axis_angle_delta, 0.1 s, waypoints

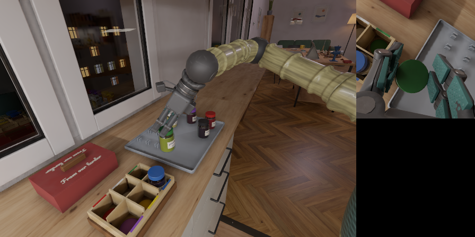R 710 -114 1079, 55 5 -83, 11 -99 1, 49. Base. Camera 486 339 1363, 31 -83 -46, -94 -32 -4

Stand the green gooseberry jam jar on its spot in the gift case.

position: 2.0 4.2 1.3; rotation: 0.13 -0.38 0.91 1.0; gripper: 3.4
base: 0.0 0.0 0.0
